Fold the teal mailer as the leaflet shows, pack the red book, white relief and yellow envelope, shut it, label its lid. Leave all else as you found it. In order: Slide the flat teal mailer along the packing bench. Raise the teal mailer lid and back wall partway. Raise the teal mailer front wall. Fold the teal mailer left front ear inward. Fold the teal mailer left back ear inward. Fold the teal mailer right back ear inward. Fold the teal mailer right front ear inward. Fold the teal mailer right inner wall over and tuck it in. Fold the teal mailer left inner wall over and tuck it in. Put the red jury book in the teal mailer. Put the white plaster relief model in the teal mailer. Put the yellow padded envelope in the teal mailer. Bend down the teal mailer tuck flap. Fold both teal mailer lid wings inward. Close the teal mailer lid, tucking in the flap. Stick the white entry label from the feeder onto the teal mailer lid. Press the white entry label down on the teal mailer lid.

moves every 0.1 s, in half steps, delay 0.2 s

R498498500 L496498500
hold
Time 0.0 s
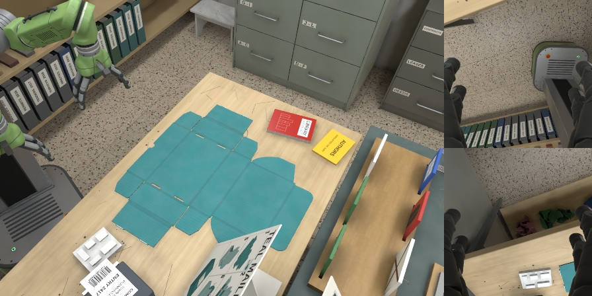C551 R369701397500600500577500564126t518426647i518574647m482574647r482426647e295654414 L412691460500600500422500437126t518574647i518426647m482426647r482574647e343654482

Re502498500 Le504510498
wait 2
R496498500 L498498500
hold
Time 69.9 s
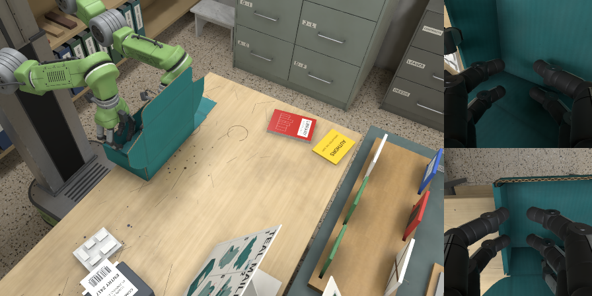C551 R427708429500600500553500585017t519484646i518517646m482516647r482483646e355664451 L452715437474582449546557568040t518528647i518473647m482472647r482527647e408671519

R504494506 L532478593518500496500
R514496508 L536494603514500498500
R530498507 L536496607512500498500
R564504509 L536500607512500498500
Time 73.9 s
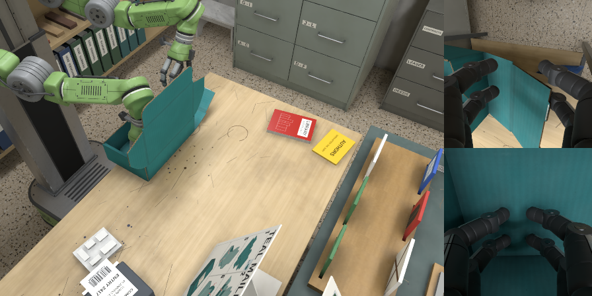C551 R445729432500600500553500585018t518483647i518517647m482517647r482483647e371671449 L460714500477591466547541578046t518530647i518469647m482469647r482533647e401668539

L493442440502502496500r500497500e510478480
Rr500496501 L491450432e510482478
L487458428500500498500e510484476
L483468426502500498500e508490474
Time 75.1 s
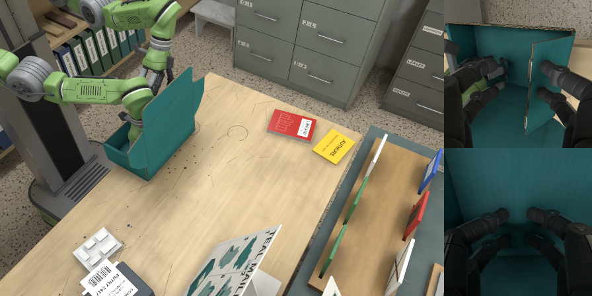C551 R445729432500600500553500585019t518483647i518518647m482518647r482482647e370671449 L448698461480593469549537579047t518532646i518469647m482469647r482532646e403663525

L494546490t500499501i500500499m500500499r500500501
Rm500503501 L498530496t500500501i500498500m500498500r500502501
L502506502t500505501i500494501m500494501r500506501
L516464516498500500500t500508501i500494501m500494501r500509501
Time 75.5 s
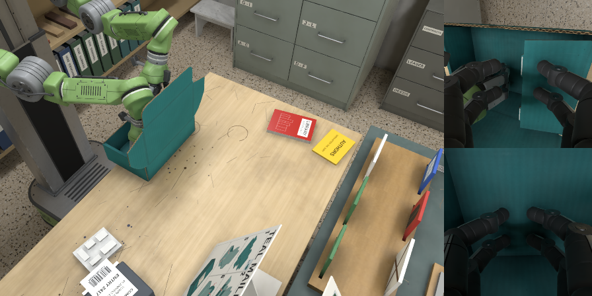C551 R445729432500600500553500585019t518483647i518518647m482518647r482483647e371671449 L447706459480593468549537579042t518529646i518471646m482471646r482529646e401668525

L533432533496500500500t500509500r500509500
Rt501498500i500502501 L549434559492500504500t500505500i500497500m500497500r500508500
L559458581490500506500t500500499
Rm500502501 L566480595488500508500t500498500r500499500
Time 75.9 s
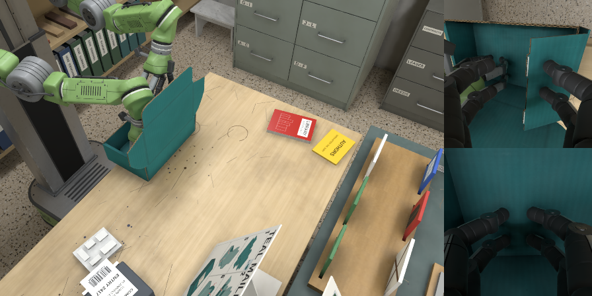C551 R445729432500600500553500585019t518483647i518518647m482518647r482483647e371671449 L453696466479592466548540578056t518538647i518465647m482465647r482538647e404662527

Ri500501502r500498501 L566492599488500508500t500497500i500504500m500504500r500495500e535484533
Rt500499501 L564502601488500508500t500494499i500510498m500510498r500489498e541490533
L564510599492500506500t500499500i500499500m500499500r500498500
Rr500499501 L560526595498500502500t500501500
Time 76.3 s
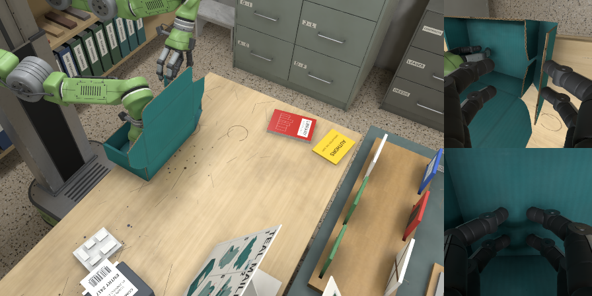C551 R445729432501600500553500585019t519482647i518517647m482517647r482482647e370671449 L466693486474587457546550573050t518534646i518469646m482468646r482534646e411658534

L553546583504500498500e532504523
Ri500502501m500502501r500500501 L533572549e516520514
Rt500501500 L510584514502500500500
L481566470492500504500
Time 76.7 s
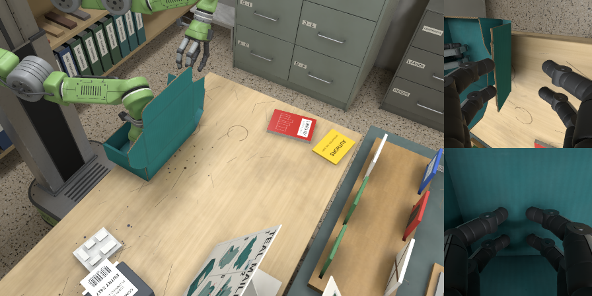C551 R445729432500600500553500585019t519482647i518517647m482518647r482482647e370671449 L477703503473586457545551573054t518535646i518465647m482465647r482535647e418659539

Rm500501501 L465534441482500510500
Ri500502501r500500501 L457508429478500512500
Rr500501501 L457492431480498512500
Rt499501500 L459486435484498510500
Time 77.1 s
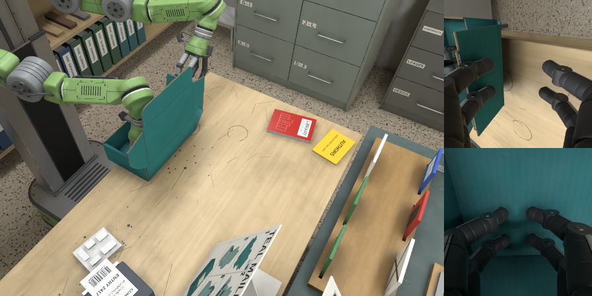C551 R445729432501600500553500585019t519482647i518517647m482518647r482482647e370671449 L471711493467579448542561567054t518535646i518465647m482465647r482535647e416665538

L463488437486500506500
Rt499501500 L465494441
Rt500501500m500500501r500501500 L467500447
Rm500500501 L473510454500500502500
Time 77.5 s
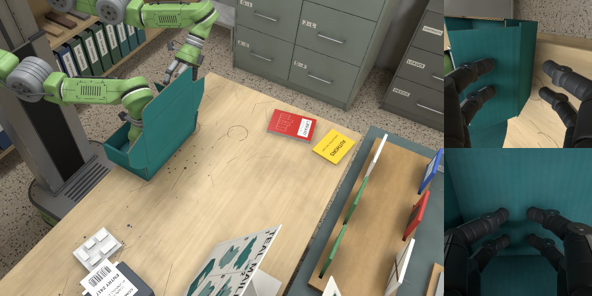C551 R445729432501600500553500585018t518483647i518517647m482518647r482482647e370671449 L463709480464572441539569561054t518535646i518465647m482465647r482535647e411666536

Rm500499500 L477520462
L483528470
L488530480
L494520488
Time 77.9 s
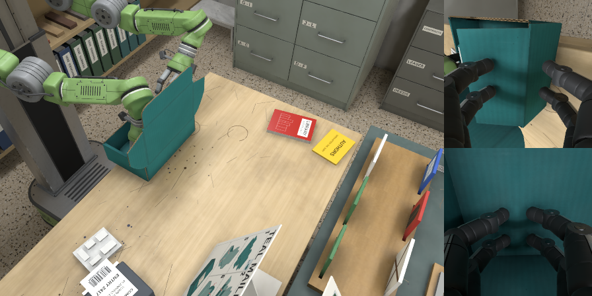C551 R445729432501600500553500585018t518483647i518517647m482518647r482482647e370671449 L458712472463572441538569561054t518535646i518465647m482465647r482535647e408669534

Rr500502500
hold
hold
Rt501501500 L494506494518500490500
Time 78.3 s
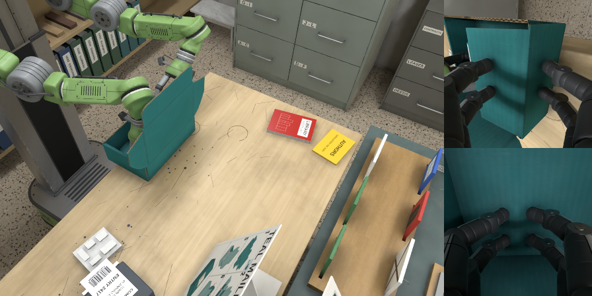C551 R445729432501600500553500585018t518483647i518517647m482518647r482482647e370671449 L457715471463572441538570561054t518535646i518465647m482464647r482535647e408670534

Rm500498500 L488512488536500479500t500498500i500502500m500502500r500498500
L488514484544500473500t500497500i500505499m500506499r500495499
L490516484544500473500t500494499i500510498m500510498r500491498
L494520488544500473500i500508499m500508499r500492499
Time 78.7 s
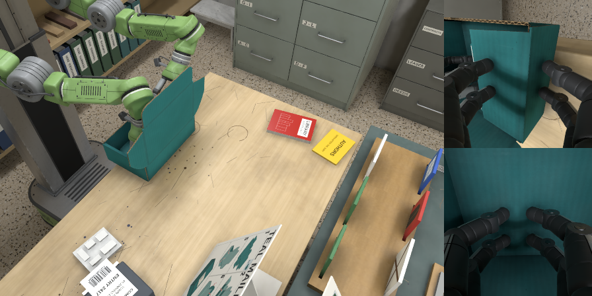C551 R445729432501600500553500585018t519484647i518517647m482518647r482482647e370671449 L456717470473586457545551573052t518533646i518466646m482466646r482533646e405670531

R494520500r500502500 L496526492542500473500t500498500i500502500m500502500r500497500
Rm500498500 L498526494536500477500t500496500i500504500m500504500r500493500
Ri500501500m500498499 L498526496532500481500
Rr500503499 L500524498526500486500i500504500m500504500
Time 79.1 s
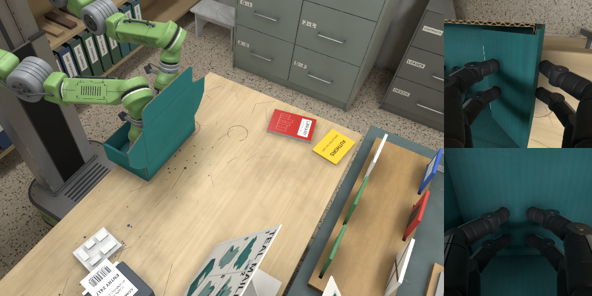C551 R445729432501600500553500585018t519484647i518517647m482518647r482483647e370671449 L456721469490598483552519583042t518530646i518472645m482472645r482529646e402670526

Rt500499499m500498499 L500522500520500488500
Rt500499500m500499500r500502500 L500518502516500490500t500498500i500503500m500503500r500496499
Ri500500501m500501500 L502514504512500494500t500493499i500509499m500509499r500490498
Rt500499501m500501501 L502512506t500492499i500510498m500510498r500489498
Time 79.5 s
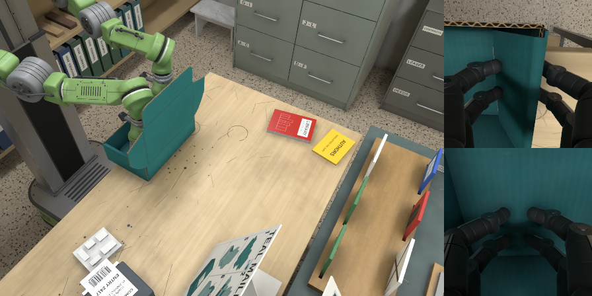C551 R445730432500600500553500585018t519484646i518518646m482516646r482484646e370671449 L456725470500600499553501585036t518527646i518475645m482475645r482526646e401671523

L502508506502500500500t500492499i500510498m500510498r500489498
Rt499498501r500501501 L502504504t500492498i500511497m500511497r500488497
Ri500499502m500502501 L502502504496500502500t500492498i500511497m500511497r500487497
Re496506500 L502502506494500504500t500492497i500512496m500512496r500487496e502510508
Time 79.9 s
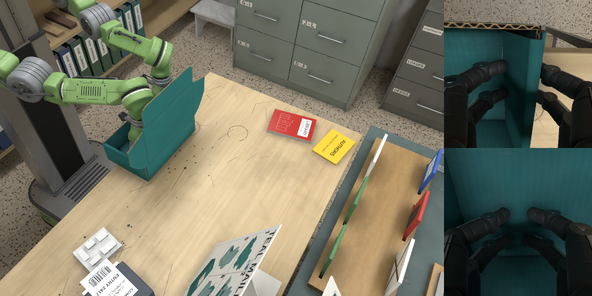C551 R445729432500600500553500585018t519484646i518518646m482516646r482484646e370671449 L457726471501600501552498585022t518520645i518481644m482481645r482519645e401671522

Rt500498501r500500501 L504500508492500506500t500492498i500513496m500513496r500486496
Rt500498501 L506500508490500508500t500492497i500514495m500515495r500486495
L506498510488500508500t500492497i500517494m500517494r500486495
L506498512486500508500t500492497i500519492m500519492r500486494
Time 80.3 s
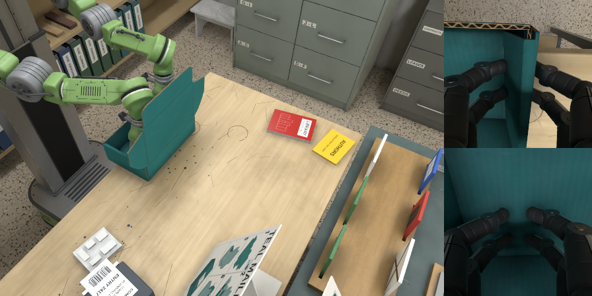C551 R445729432501600500553499585018t518483646i518517647m482517647r482483647e370671449 L457726472497600496552505585020t518517644i518481645m482481645r482516644e401672524

L506498512486500508500t500492497i500521491m500521491r500485494
L506496512488500508500t500492497i500522490m500523490
L506494510488500506500i500521490r500486494
Ri500500501m500502501 L506494510488500506500t500494498i500519491m500519491r500487495
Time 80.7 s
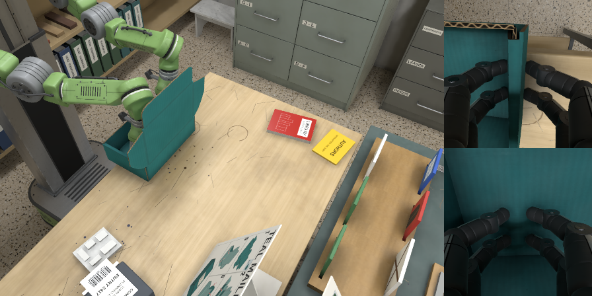C551 R445729432501600501553499585018t518483646i518517647m482517647r482484647e370671449 L458726473491599486551516584011t518512643i518486644m482486644r482511643e402673527

L506492508490500504500t500494497i500515493r500487494
Rm500502500 L506492506494500502500t500494497i500516492m500516491r500486493
Rr500499500 Lt500493497i500518491m500518491r500485493
Rt501497501 Li500519490m500519490r500484493
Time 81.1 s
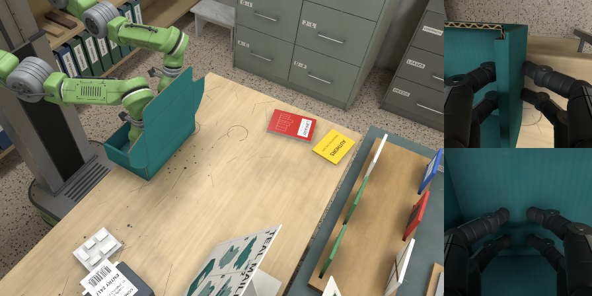C551 R446729432501600501553499585018t518483646i518517647m482517647r482484647e370671449 L458726473488597480551524583005t518510642i518489643m482489643r482510642e402673528

Ri500499500m500500501 Lt500492497i500520489m500521489r500483492
Rm500499500r500499501 L504494504502500498500t500492496i500521488m500522488r500483491
Rr500498501 L504498500512502492500
R490516500 L502502496522502486500i500521489
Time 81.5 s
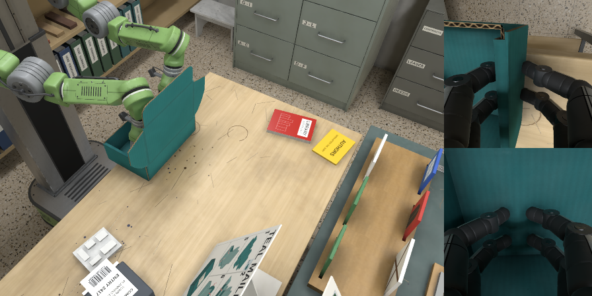C551 R446729432501600501553499585017t519484646i518516646m482517647r482484646e370671449 L459726474488597480551523583005t518510642i518489643m482489643r482509642e402673528

R494502500 L502502496518502488500
R496488500t499496502 Li500520489
R500486500r500497501 L502502500502500500500i500519490m500520489r500482491
R506490504504500498500t500503500i500497500m500497500r500503500 L502500498
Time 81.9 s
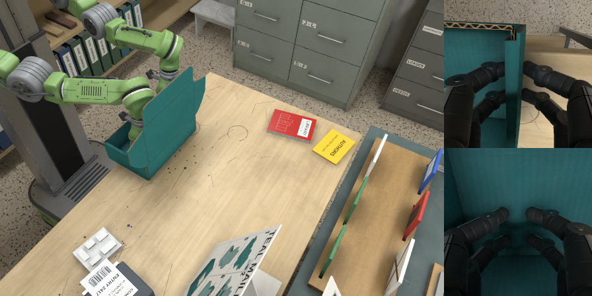C551 R445729432500600500553500585020t519481647i518517647m482517647r482483647e371670449 L459726473495599491553510584004t518511642i518491642m482490643r482510642e402673526

R528492516520498484500t500508499i500495500m500495500r500506500 L510500490i500518491
R552490527539498469500t500508499i500495500m500495500 L520502478
R569488531549498463500t500504499i500496499m500497499r500504499 L526502472
R573488531553498461500t500508497i500489496m500490496r500511496 L527500470
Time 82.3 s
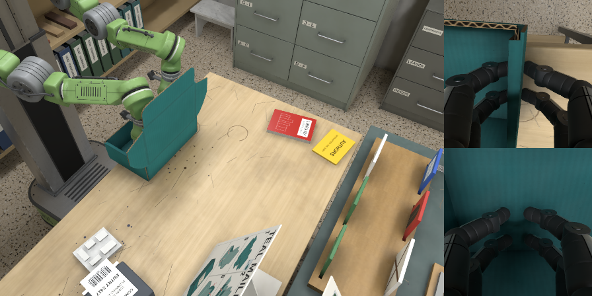C551 R452727435510598514551483584010t518487647i518513647m482513647r482487647e371670447 L461726471494599491553510584004t518511643i518491642m482490642r482510642e404672524

R573488533553498459500t500501500i500499500m500499500r500501500 L529500469
R567490531549498461500 L526500472
R542492519532500473500m500503502 L514500482
L504500496500498498500
